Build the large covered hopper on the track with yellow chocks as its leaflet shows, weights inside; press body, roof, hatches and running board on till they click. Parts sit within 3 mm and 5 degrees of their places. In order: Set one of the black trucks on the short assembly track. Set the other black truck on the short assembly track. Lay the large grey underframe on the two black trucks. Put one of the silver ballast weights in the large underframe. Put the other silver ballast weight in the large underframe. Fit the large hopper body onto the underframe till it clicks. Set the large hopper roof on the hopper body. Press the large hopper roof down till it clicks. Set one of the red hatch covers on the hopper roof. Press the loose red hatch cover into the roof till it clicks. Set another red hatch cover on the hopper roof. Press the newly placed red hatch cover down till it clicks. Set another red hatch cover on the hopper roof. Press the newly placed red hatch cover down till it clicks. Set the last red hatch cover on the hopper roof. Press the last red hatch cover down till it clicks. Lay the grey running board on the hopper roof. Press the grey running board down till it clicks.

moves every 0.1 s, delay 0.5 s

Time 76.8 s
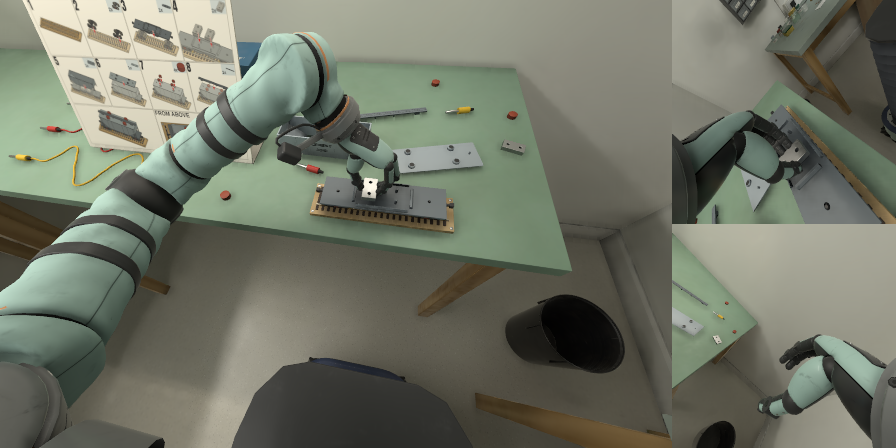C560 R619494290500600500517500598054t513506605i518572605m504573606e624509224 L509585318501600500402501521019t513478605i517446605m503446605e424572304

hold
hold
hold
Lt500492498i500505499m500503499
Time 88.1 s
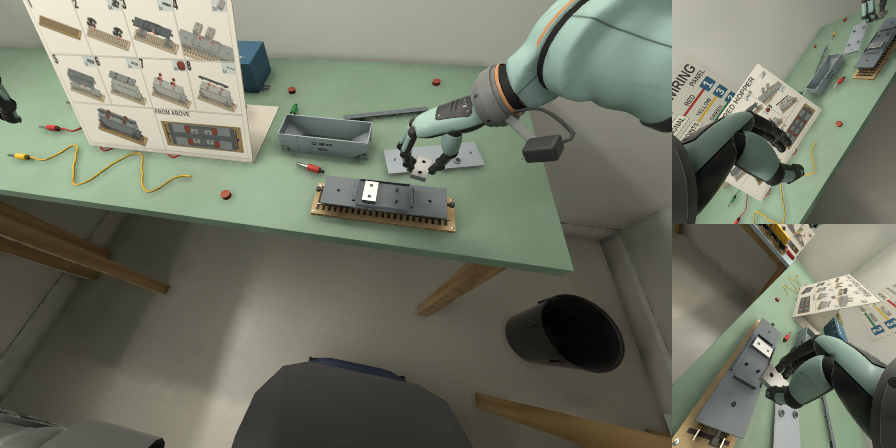C560 R525575318499600501405499531019t512522604i518553605m504553605e608542272 L403539307500600500459500409028t513482605i517440605m504440606e365549246

hold
R501499498
hold
hold
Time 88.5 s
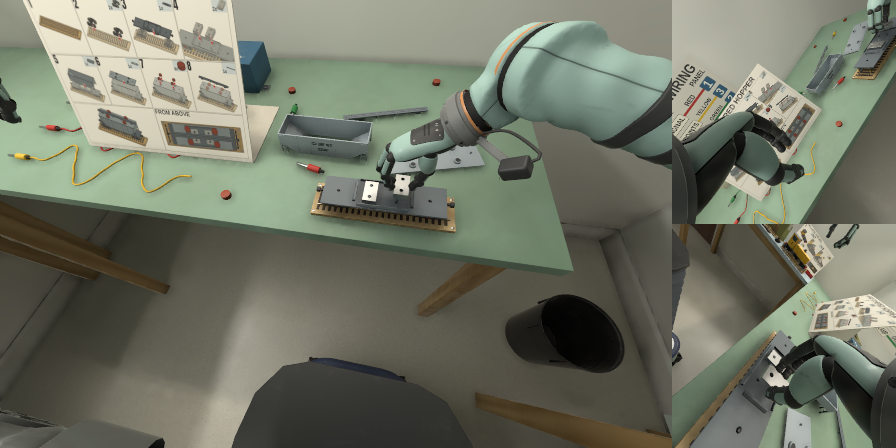C560 R520581315499600501402499519019t512522604i518553605m504553605e606546274 L403539307500600500459500409028t513482605i517440605m504440606e365549246

R499500500500498500500
R498501500501497500500
R498502499
R500502499t502516495
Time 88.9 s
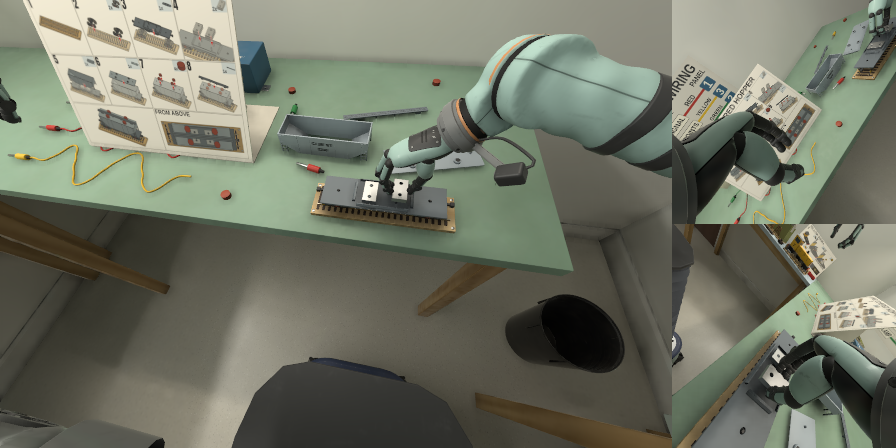C560 R520583315498600501402498518019t512522604i518553605m504553605e605548274 L403539307500600500459500409028t513482605i517440605m504440606e365549246

R501503499
R501503499
R501502499
R501502498
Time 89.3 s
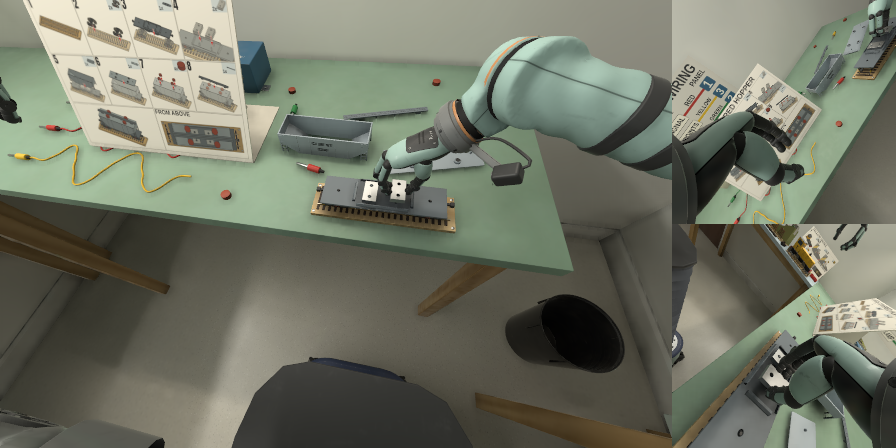C560 R520584315498600501401498515019t512522604i518553605m504553605e605548274 L403539307500600500459500409028t513482605i517440605m504440606e365549246

R501502498
R501501499
R500500499
hold
